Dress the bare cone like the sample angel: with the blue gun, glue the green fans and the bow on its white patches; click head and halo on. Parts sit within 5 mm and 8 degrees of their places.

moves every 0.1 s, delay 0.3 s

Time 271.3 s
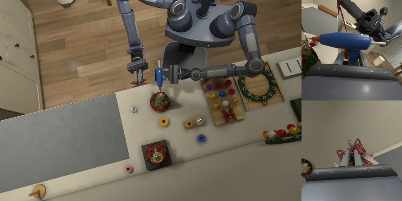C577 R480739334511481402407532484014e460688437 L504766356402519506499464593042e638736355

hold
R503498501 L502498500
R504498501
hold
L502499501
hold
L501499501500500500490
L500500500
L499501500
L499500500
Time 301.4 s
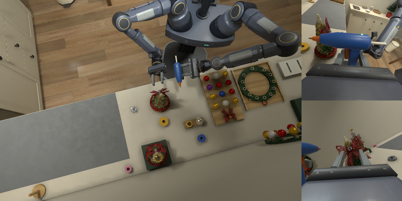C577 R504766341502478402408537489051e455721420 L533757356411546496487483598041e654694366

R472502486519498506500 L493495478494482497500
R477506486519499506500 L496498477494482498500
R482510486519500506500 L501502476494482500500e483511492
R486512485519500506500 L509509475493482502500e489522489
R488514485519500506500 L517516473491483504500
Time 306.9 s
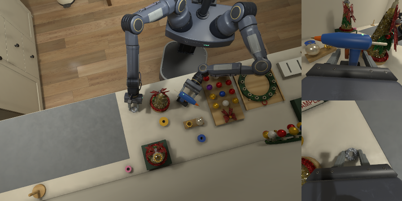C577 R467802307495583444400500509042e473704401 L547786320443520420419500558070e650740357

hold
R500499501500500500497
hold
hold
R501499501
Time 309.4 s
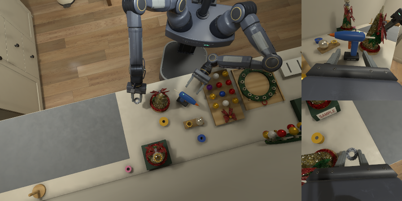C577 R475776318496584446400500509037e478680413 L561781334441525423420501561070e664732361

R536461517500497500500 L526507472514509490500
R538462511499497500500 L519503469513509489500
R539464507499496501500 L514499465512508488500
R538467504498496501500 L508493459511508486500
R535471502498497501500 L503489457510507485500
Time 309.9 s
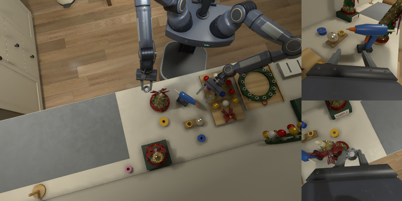C577 R491756330498584446400501505037e486664428 L577785321437551442431495572067e675708371

R526478501499497500500 L498485458508506485500e436470493
R516486501499498500500 L496486463506505487500e446486493
R508493501 L497490473504504490500e461496493
L497493483502502493500e474500495
L499497493e488502497
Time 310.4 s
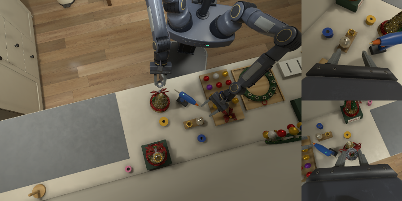C577 R509741332500583444400499499037e493658434 L580782300445574462440497580067e650687369

R500499501 L500499498500500499500
hold
hold
hold
hold
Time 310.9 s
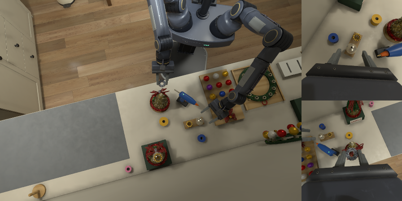C577 R511739332500583444400500499037e494657434 L579779291452581467443500582067e639686367

hold
hold
hold
L499499501
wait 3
R500502491
R500506481
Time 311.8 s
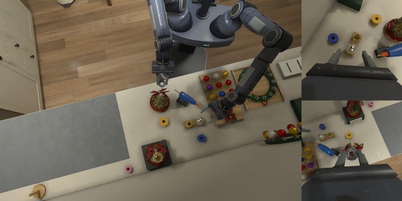C577 R511739332500583444400500499037e494657434 L579779291452581467443500582067e639686367

R500510473501500500500 L500500501
R500512473
R500514481
R500515492
R500514499
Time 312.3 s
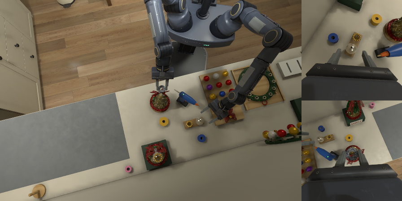C577 R511742323500583444400500499037e493660427 L579779291452581467443500582067e639686367

R500514501
R500513501
R501511501
R501506502
hold
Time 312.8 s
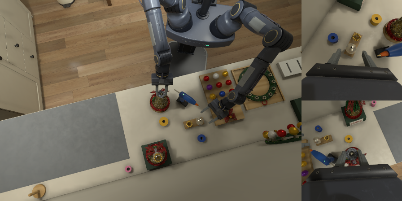C577 R510750319500583444400500499037e492664420 L579779291452581467443500582067e639686367

R500499501
hold
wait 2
L497509499
L493519496
L491525495
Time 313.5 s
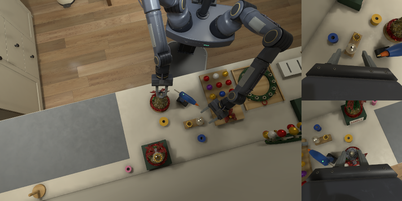C577 R510753319500583444400500499037e493665418 L579779291452581467443500582067e639686367

L491526494
L491526495
L492523495499500500494
L494517496
L495513498
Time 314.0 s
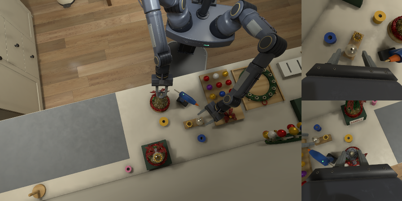C577 R510753319500583444400500499037e493665418 L575788289452581467443500582067e635693363

L498507499
L499502500500500500494
hold
L500499501500500500494
hold
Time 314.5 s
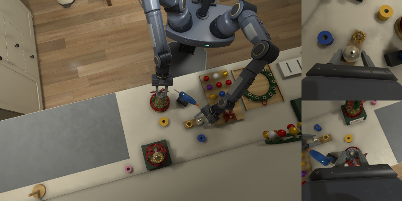C577 R510753319500583444400500499037e493665418 L572798287452581467443500582061e632701359

L501499501500500500494
hold
hold
L500499501
L500499501500500500494
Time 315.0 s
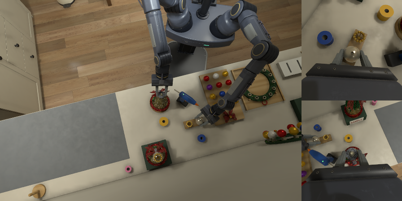C577 R510753319500583444400500499037e492665418 L572798287452581467443500582049e632701359

R500499501500499500510
hold
R500500501500500500500
hold
hold
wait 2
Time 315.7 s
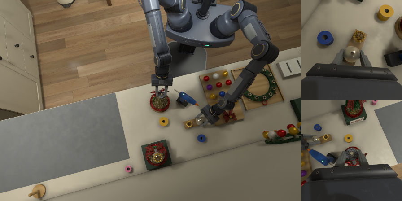C577 R510753319501583444400500498039e492665418 L572798287452581467443500582049e632701359

hold
R500488506 L500489501
R500477513 L501478500
R497467524499501502500 L503466496
R492465534499502504500 L503461494500501500500
R485471543498503507500 L491458503499503500500
R479483549498504510500 L476462515499506499500
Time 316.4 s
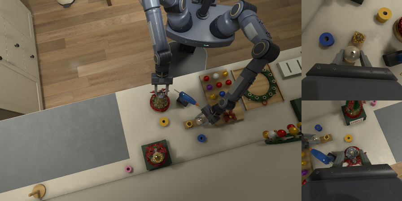C577 R510749321501583444400500498047e492663422 L572794286452581467443500582049e632698360

R475489553498505512500 L466466523499508499500
R473491553498506512500 L464468525499508500500e488481511
R473493552498507510500 L463469527499508500500e489482512
R473496553499508507500 L463469528500507500500
R472500552499509504500 L464470528500506500500
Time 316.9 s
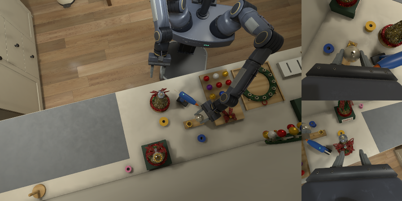C577 R502736344486580442401486505047e498653447 L565774290451581469449501586049e628686366

R472502553499510501500 L463469528500506500500
R472506551500511497500 L464470528500506500500
R471510551500512494500 L464469529500506501500
R471513549500513491500 L465469529501505501500
R472515548500514488500 L465470530501504500500
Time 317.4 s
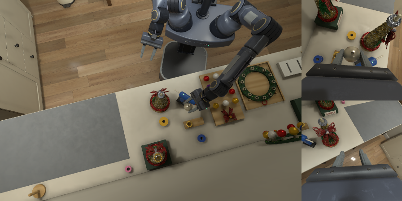C577 R487735371469576443405475519047e507651472 L545758304447581475460502592049e621677374

R474515543501514487500 L468473527501503500500
R477514538501512489500 L473476523501503500500
R483510530500509492500 L480481517
R490506519500506495500 L488489512500502500500
R495503510 L495494506500501501500
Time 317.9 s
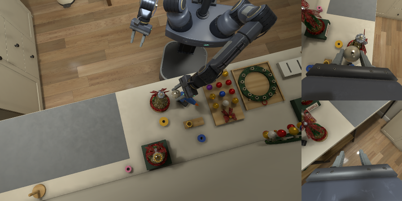C577 R473742395470581450409492541047e514653487 L527743319445581480468501595049e612670382

R499500503501501499500
R501499501
hold
hold
L501499501
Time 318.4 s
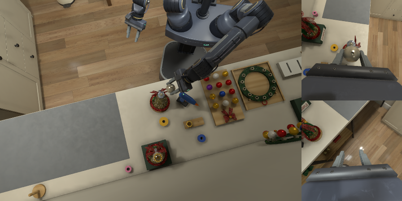C577 R467746404473584453413500550047e514655491 L521738324444581483470500595049e609668385

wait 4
R502499501 L502499501
hold
hold
hold
L493502498
L484505494
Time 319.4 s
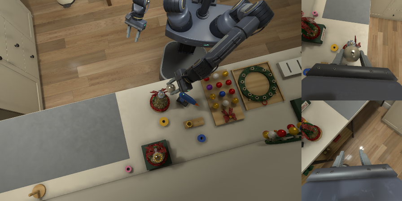C577 R467746404473584454413500550047e514655491 L521738324444581483470500595049e610668385

L476508492500500499500
L474509491
L480510494
L491511497
L498510499e499507494
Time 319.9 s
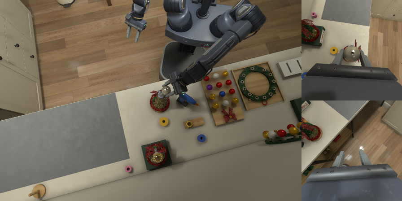C577 R467746404473584454413500550047e514655491 L513741321445582483470500595049e604673383

L501509500
L502508501
L501507501
L501507501
L501507501
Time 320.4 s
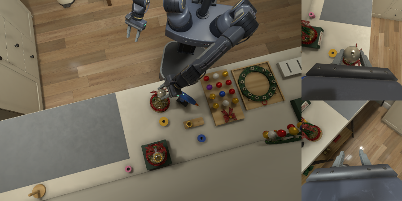C577 R467746404473584454413500550047e514655491 L509746320445582483470500595049e599678380

L501506501
R501499500
hold
hold
hold
L501503501500500499514
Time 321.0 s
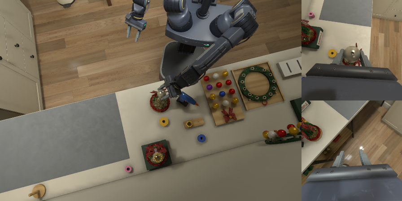C577 R467746404473584453413500550047e514655491 L509748320444581482470500595049e599679379

L501500501
L501499501
hold
hold
hold
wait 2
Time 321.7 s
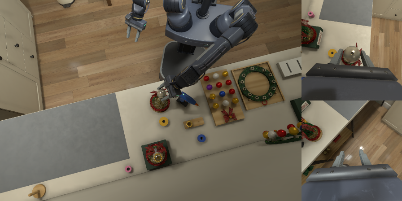C577 R467746404473584454413500550047e514655491 L509748320445582483470500595063e598679379

hold
L507489503
L514478505500500501496
L522469510498500503500
L529469515495500506500
L531480519491500510500
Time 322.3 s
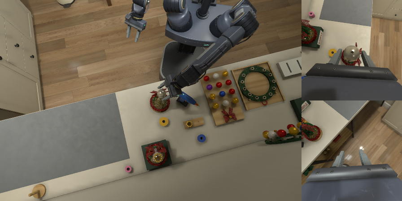C577 R467746404473584454413500550047e514655491 L510746320445582482470500595063e599678380

L530496521488501513500
L529505522486501514500
L530507522486500514500
L533510519487498514500
L537515512489496513500
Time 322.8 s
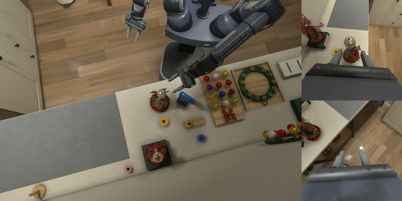C577 R467746404473584454413500550047e514655491 L524737328433568472470509595059e618664387

L537522496495491508500
L532527480503487502500
L523529471509485496500
L516526467512486493500
L512523468513487492500
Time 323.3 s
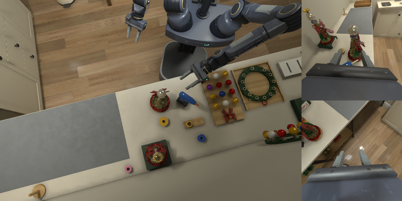C577 R468745404473584453413500550047e514655491 L542745332425549455458518589059e644669382

L512523467513486492500
L512522468513486491500
L513521469512487491500
L513520469512487492500e450510501
L513521469513486492500e454518496
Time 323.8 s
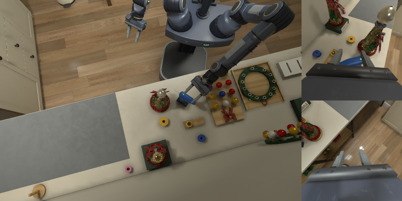C577 R467745404473584454413500550047e514655491 L550759315444567451439506579059e629667382

L513522469513486491500
L513522469512487491500
L513520471511488492500
L512519473510488493500
L509514480508491495500
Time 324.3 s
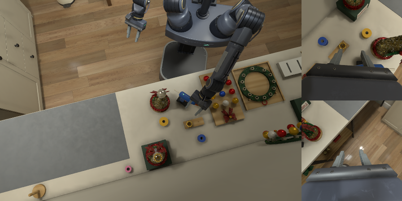C577 R467745404473584454413500550047e514655491 L556770298467585458422500563059e603674382

L506508488505495497500
L504503495
hold
hold
hold
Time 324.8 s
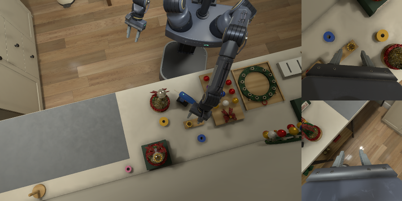C577 R467746404473584453413500550047e514655491 L560778287481593468413500550059e593690374

hold
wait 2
L500509498
L499520495
L498529494
L497530494
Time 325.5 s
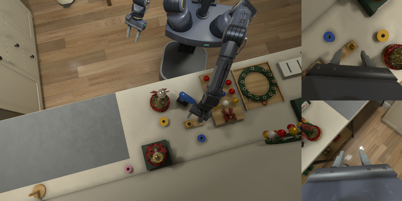C577 R467746404473584454413500550047e514655491 L560778287481593467414500550059e593690374

L497528495
L498524495500500500494
L499520496
L499516497
L500508498
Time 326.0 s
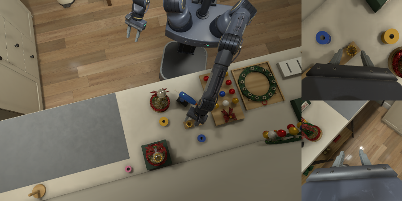C577 R467746404473584454413500550047e514655491 L558793284481593468413500550059e591701370

L500502500
L500499501499500500494
hold
L501499501500500500494
hold
